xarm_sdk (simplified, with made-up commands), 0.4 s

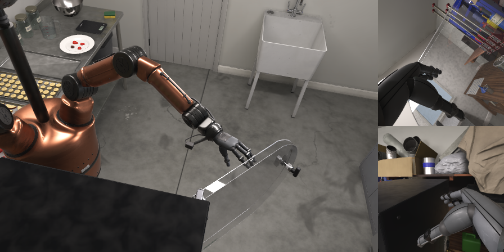R 429 -264 1677, 81 30 -50, 50 -80 34, 81, tips 13 -10 103, 18 89 104, 3 90 105, -11 90 102. L 731 398 1512, 69 11 -72, -71 -9 -70, 81, tips 13 11 103, 17 -87 105, 3 -89 105, -11 -92 101. Camera 1058 -126 2330, -50 45 -74, 62 78 6
right.set_servo_cartesian([428.7, -263.6, 1677.1, 146.2, -52.8, 60.3])
right.set_gripper_position(850)
right.move_thumb(12.5, -10.3, 103.3)
right.move_index(17.8, 89.0, 104.3)
right.move_middle(3.3, 89.6, 105.3)
right.move_ring(-10.6, 89.9, 102.2)
left.set_servo_cartesian([730.7, 397.6, 1512.3, -135.8, 0.8, -81.7])
left.set_gripper_position(850)
left.move_thumb(12.7, 10.6, 103.2)
left.move_index(17.4, -87.1, 104.9)
left.move_middle(3.3, -89.3, 105.3)
left.move_ring(-10.6, -92.5, 101.3)

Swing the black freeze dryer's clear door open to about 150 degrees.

right.set_servo_cartesian([429.3, -263.8, 1677.0, 146.3, -52.8, 60.3])
left.set_servo_cartesian([777.5, 375.8, 1510.9, -132.2, 1.0, -82.5])
left.move_thumb(12.6, 10.3, 103.3)
left.move_index(18.2, -90.4, 103.8)
left.move_middle(3.4, -89.5, 105.3)
left.move_ring(-10.1, -91.0, 101.7)
